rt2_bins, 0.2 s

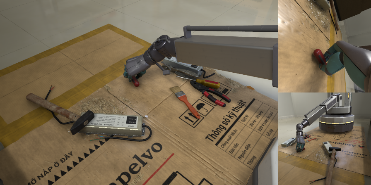R 880 -104 23, 41 -20 -89, 43 90 0, 16, tips 15 30 122, 21 62 123, 4 59 124, -13 54 120, -28 56 107. Camera 325 434 655, 51 -53 -68, -72 -69 0

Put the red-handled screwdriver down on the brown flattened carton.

0 127 128 133 128 128 128 252 128 128 128 128 128 128 128 128 128 128 128 128 128 128 128
